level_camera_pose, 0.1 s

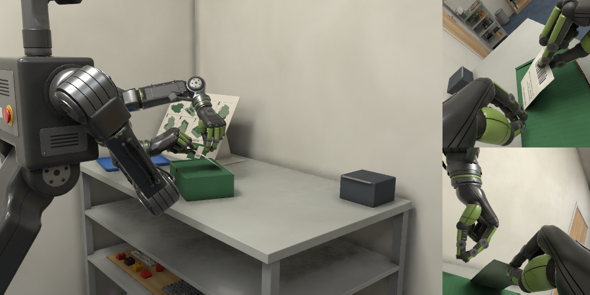R -89 302 1437, 84 47 29, 50 -87 -4, 0, tips 15 41 124, 17 51 125, 6 45 63, -11 43 56, -22 42 51. L -40 319 1530, 1 100 -2, -55 3 84, 0, tips 15 -41 124, 24 -50 125, 6 -50 125, -10 -41 60, -22 -40 55. Base. Camera 442, 0 20 98, 100 0 0
R478576609584547529550413496000t500500500i500500500m500500500r500500500l500500500 L490580633501600498445503584000t500500500i500500500m500500500r500500500l500500500 B500500500

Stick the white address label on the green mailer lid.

R476579609584547528550413496000t504512496i501492497 L491581629t500497500i500502499m500501499
